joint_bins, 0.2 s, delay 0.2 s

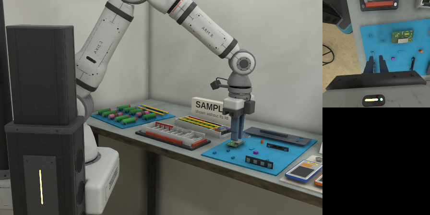R joints 88 23 107 1 51 -144, 79 -499 894, 1 0 -100, 83 -56 0, 16. Torso joints 400. Camera -1035 -352 1257, 97 7 -25, 8 -100 1

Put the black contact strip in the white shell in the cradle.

134 137 113 126 135 122 37 128
